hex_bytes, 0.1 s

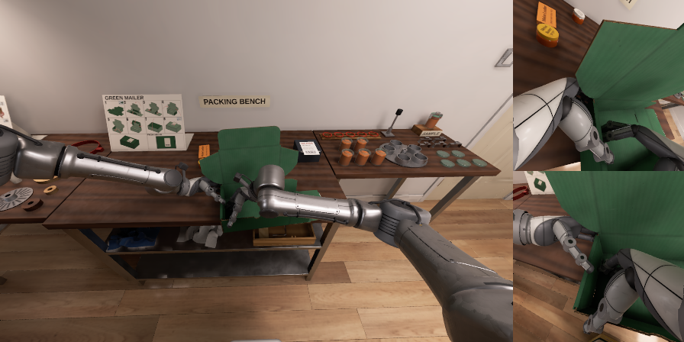R -100 553 398, -56 72 -40, -11 41 90, 103, tips 9 -9 132, 25 108 136, 7 112 135, -11 113 131. L -121 538 485, 89 42 -19, 1 -43 -90, 101, tips 9 10 132, 25 -107 135, 7 -107 136, -11 -106 132. Base. Camera 1388, 0 66 75, 100 0 0

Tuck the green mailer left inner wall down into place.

7FC8037FD80080080000080983E81B7EE7FD8018008008008008008007FC7FE8018008008002A17FF7F3803800800800800800800800800800800800800
